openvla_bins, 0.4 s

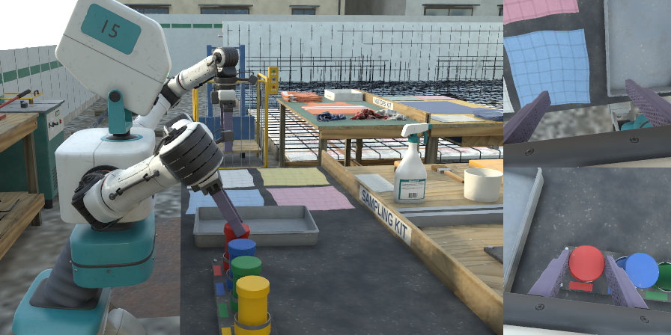R -33 134 1254, 48 84 27, 12 24 -96, 59. L -77 -75 1653, 0 97 24, 12 24 -96, 128. Base. Camera 558, 0 -97 -24

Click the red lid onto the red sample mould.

129 132 129 127 126 135 103 128 128 128 128 128 128 255 128 128 128
